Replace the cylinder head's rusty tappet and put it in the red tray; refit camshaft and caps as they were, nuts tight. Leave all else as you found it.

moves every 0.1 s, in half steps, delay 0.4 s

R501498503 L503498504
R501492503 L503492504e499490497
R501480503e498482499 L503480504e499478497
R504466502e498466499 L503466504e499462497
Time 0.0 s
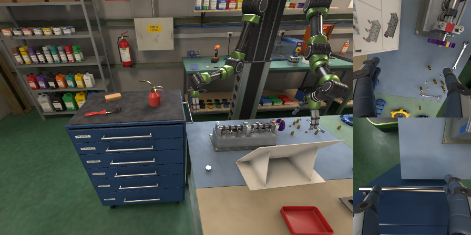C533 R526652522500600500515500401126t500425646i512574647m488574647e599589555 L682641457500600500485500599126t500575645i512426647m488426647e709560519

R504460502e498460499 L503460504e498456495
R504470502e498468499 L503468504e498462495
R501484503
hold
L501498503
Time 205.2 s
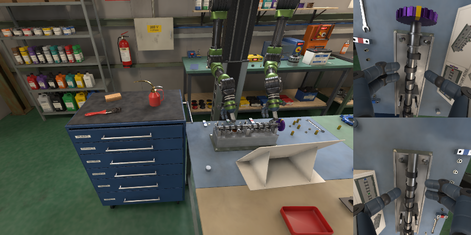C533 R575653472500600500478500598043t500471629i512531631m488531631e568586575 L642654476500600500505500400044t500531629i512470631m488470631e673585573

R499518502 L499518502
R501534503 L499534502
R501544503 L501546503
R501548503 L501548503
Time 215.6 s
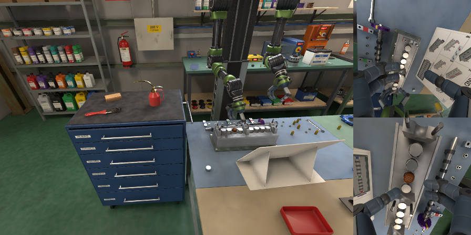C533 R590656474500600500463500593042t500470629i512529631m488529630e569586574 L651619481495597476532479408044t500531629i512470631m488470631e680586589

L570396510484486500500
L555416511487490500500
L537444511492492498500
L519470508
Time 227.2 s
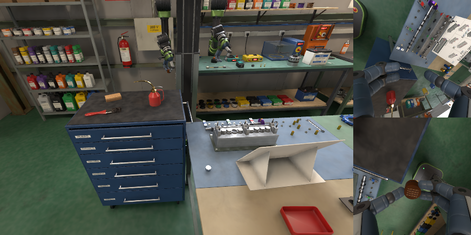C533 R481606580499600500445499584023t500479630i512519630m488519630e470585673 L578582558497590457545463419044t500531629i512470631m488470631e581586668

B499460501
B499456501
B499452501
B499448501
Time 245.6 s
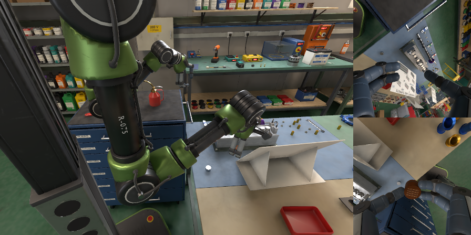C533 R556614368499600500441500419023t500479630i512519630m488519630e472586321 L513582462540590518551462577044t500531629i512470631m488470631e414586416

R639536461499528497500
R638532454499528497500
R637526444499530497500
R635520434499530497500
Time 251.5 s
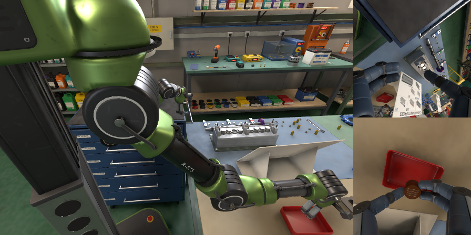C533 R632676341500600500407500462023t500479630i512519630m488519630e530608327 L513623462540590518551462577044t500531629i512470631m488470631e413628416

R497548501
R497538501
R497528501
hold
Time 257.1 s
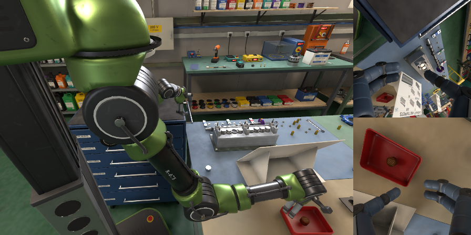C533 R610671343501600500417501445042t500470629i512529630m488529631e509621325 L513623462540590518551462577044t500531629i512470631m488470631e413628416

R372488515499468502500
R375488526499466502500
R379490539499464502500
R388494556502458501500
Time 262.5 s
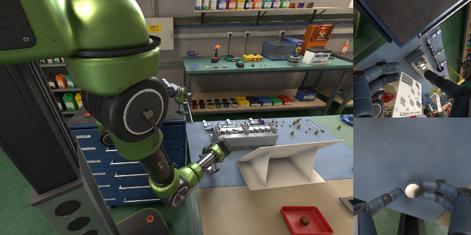C533 R539695414500600500554500416034t500474629i512525630m488525630e489625338 L513623462540590518551462577044t500531629i512470631m488470631e413628416

Rt500501500i500499500m500499500
Rt500502498i500499499m500498499
Rt500505497i500497498m500497498
Rt500506497
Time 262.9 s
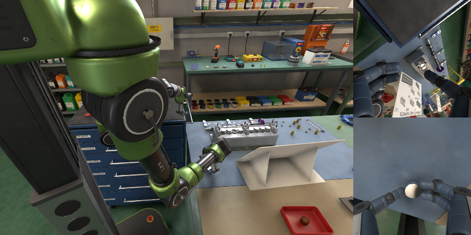C533 R539695414500600500554500416023t500480630i512521631m488520631e489625338 L513623462540590518551462577044t500531629i512470631m488470631e413628416

Ri500496498m500496498
Rm500495498
hold
hold
R498494499
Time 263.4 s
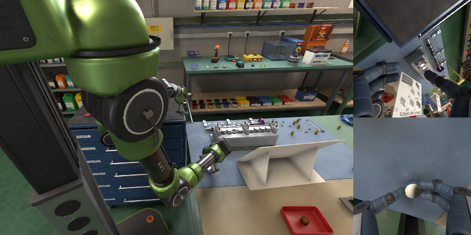C533 R539695414500600500554500416022t500480629i512520630m488519631e489625338 L513623462540590518551462577044t500531629i512470631m488470631e413628416

R498488499
R498480499
R500472500
R500456500
R501438498
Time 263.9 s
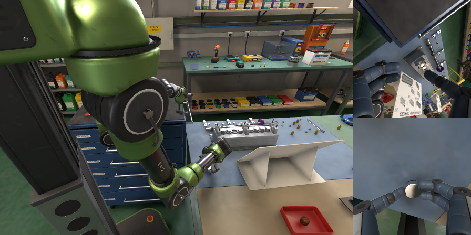C533 R539695414500600500554500416022t500481629i512520630m488519631e489625338 L513623462540590518551462577044t500531629i512470631m488470631e413628416

R500420496
R498410490500502500500
R497408471500516500500
R497412451500532500500
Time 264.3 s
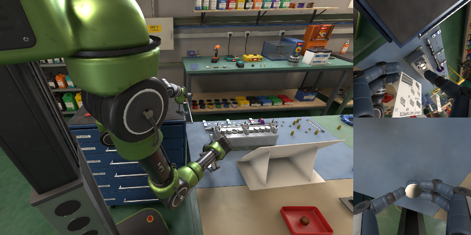C533 R539689414500600500554500416022t500481629i512520630m488519631e489625338 L513623462540590518551462577044t500531629i512470631m488470631e413628416

R498424424500550500500
R498432406500560500500
R498440394499568502500
R499442393499570502500
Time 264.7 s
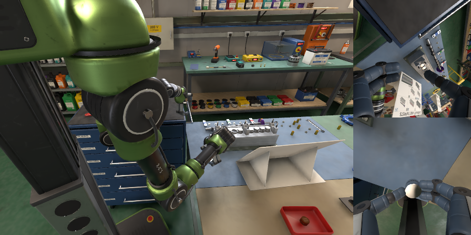C533 R539674412500600500550500413022t500481629i512520630m488519631e487625336 L513623462540590518551462577044t500531629i512470631m488470631e413628416

R499442393498570499500
R499442393498570499500
R497442392498570499500
R497446396498568499500
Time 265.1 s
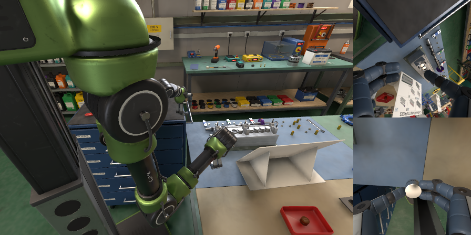C533 R539664398500600501521501402022t500481629i512520630m488519631e478628326 L513623462540590518551462577044t500531629i512470631m488470631e413628416

R497454412498558499500
R499466434497544501500
R498480461
R501490482498510499500
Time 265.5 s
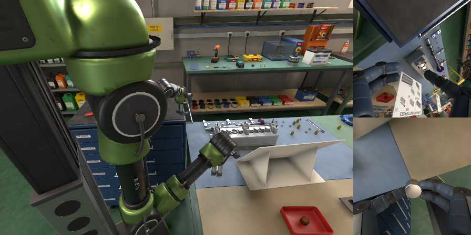C533 R539653377500600501474501403022t500481629i512520630m488519631e467628318 L513623462540590518551462577044t500531629i512470631m488470631e414628416

hold
hold
hold
hold
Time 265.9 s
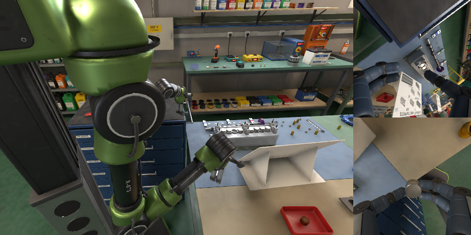C533 R539647366499600500452500412022t500481629i512520630m488519631e460627315 L513623462540590518551462577044t500531629i512470631m488470631e414628416

R497492501e502494501 L498492499e500494500
R498482499e502482501 L498482499e500482500
R498466499e502468501 L498466499e500466500
R498452499e502456501 L498452499e502456501
R496440498e504450502 L496440498e506450501
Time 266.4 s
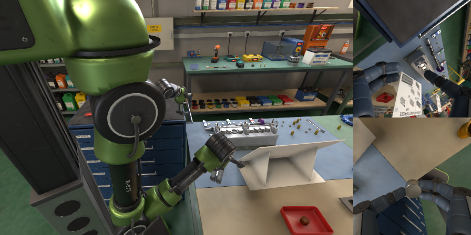C533 R539647366500600500451500413022t500481629i512520630m488519631e460627315 L513623462540590518551462577044t500531629i512470631m488470631e414628416

R498436499e507450504 L498434499e508448502
R498440499e505448503 L498438499e505448503
R498444499e504448502 L498444499e502448501
R498446499e502448501 L498448499e500448500
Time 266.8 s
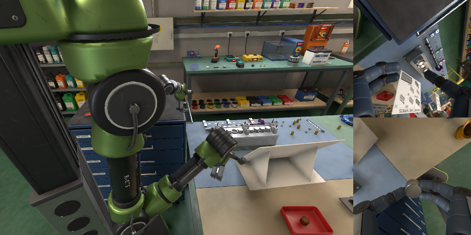C533 R539641366500600500451500413022t500481629i512520630m488519631e460622315 L513617462540590518551462577044t500531629i512470631m488470631e414623416

R498446499e502448501 L496448498e500448500
R498450499e500448500 L496450498e498448499
R498450499e500448500 L496450498e498448499
R498450499e500448500 L498450499e498448499
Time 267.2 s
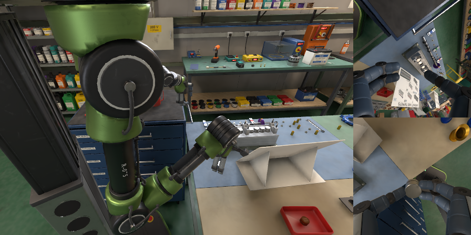C533 R539631366500600500451500413022t500481629i512520630m488519631e461613315 L513607462540590518551462577044t500531629i512470631m488470631e415614416

R498446499e502448501 L498446499e502448501
R498448499e500448500 L498448499e500448500
R498446499e502448501 L498446499e500448500
R496446498e500448500 L498446499e500448500
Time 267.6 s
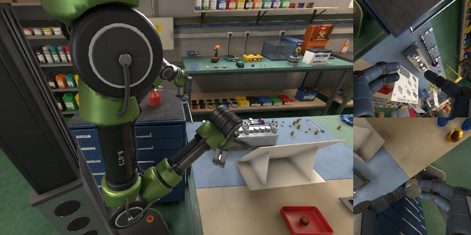C533 R539622366500600500451500413022t500481629i512520630m488519631e461605315 L513598462540590518551462577044t500531629i512470631m488470631e415605416

R496448498e500448500 L498448499e500448500
R496456498e498448499 L498456499e495448497
R498468499e496454498 L498468499e490454497
hold
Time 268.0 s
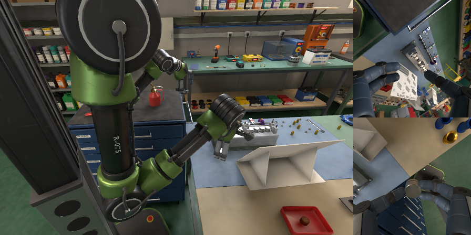C533 R539613366500600500451500413022t500481629i512520630m488519631e461596315 L513589462540590518551462577044t500531629i512470631m488470631e415596416

hold
hold
L498496499
hold
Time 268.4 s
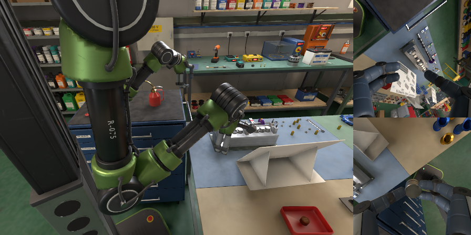C533 R539606366500600500451500413022t500481629i512520630m488519631e460587315 L513582462540590518551462577044t500531629i512470631m488470631e414588416

hold
hold
B496501498
B488502495
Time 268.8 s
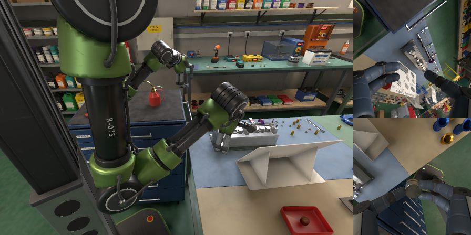C533 R539606366500600500451500413022t500481629i512520630m488519631e460585315 L513582462540590518551462577044t500531629i512470631m488470631e414586416

B478504491
R490494497 B470506487
B461508483
B454510480
B447511478
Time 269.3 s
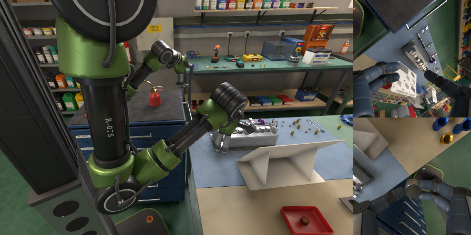C533 R538606365500600500451500413022t500481629i512520630m488519631e458585314 L512582461539590518551462577044t500531629i512470631m488470631e412586415

B442512475
B436513473
B433515471
B430515470
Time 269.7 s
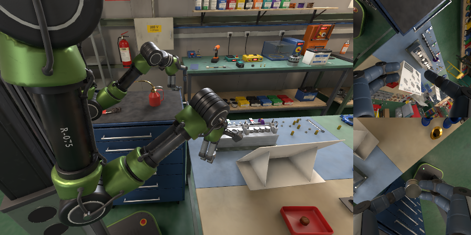C533 R522606355500600500447500415022t500481629i512520630m488519631e440585308 L501582452540590516555462575044t500531629i512470631m488470631e399586411

Rt500504499m500494497 B428516469
B427516469
B428516469
L498500504 B430515470
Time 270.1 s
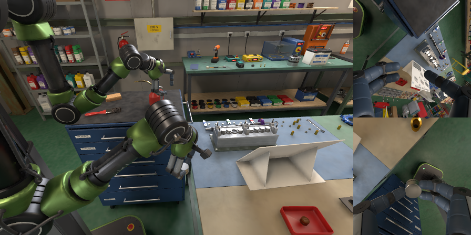C533 R501606342500600500442500419022t500481629i512520630m488519631e412585299 L486582440541590513560462571044t500531629i512470631m488470631e379586405

B433514471
B438513473
B443512475
B449511478
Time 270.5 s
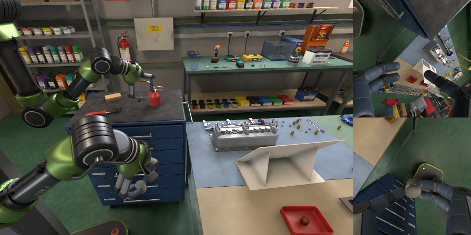C533 R465605325500600500434500425022t500480629i512520630m488519631e378585292 L461581424543590509566462565044t500531629i512470631m488470631e354586400

B455510481
B463508484
B471506487
B480503491
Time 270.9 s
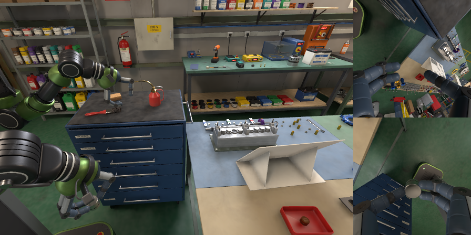C533 R440605315500600500429500430022t500480630i512520630m488519631e347585288 L442581414543590506571462560044t500531629i512470631m488470631e332586397

B489502496
B496502498
B495505496
B489510492
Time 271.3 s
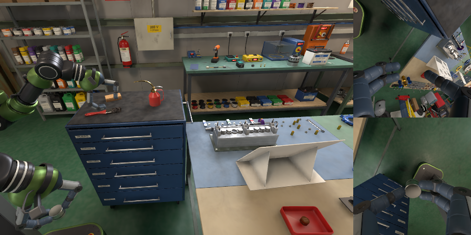C533 R419605308501600500425500434022t500480630i512520630m488519631e328585287 L426581407544590504574462556044t500531629i512470631m488470631e319586397

B482517488
B477523483
B471528479
B465533476
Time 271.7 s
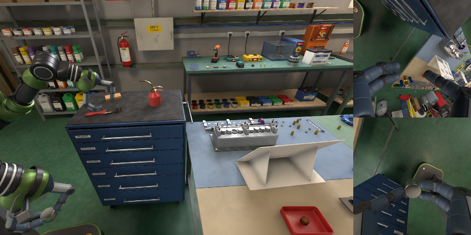C533 R416606307500600500424500435022t500480630i512520630m488519631e324585287 L425582406543590503575462555044t500531629i512470631m488470631e316586397

B461538473
B458542469
B455545466
B452548464
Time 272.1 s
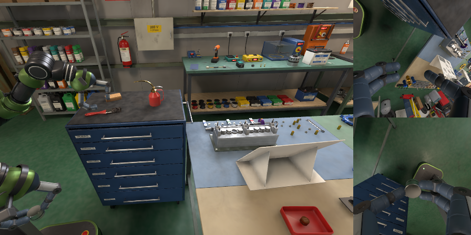C533 R404605309500600500421500439022t500480630i512520630m488519631e311585293 L417582408543590501577462551044t500531629i512470631m488470631e307586404

B450551463
B448552462
B447553461
B447553461
